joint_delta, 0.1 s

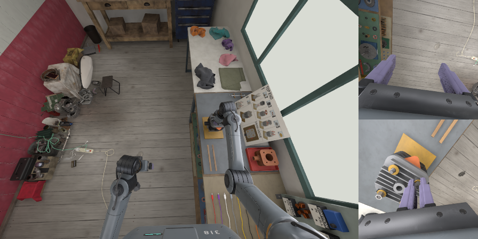R joints 18 1 7 78 -15 -96 -35, 534 -273 225, 0 0 -100, -69 72 0, 12. L joints -29 7 -11 135 1 -105 12, 251 200 288, 0 0 -100, 0 100 0, 94. Torso joints 778. Base. Head -2 66. Camera 219 -2 1008, 40 -1 -92, -3 -100 0

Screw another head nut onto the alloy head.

R496503470503626501672488 B500500500
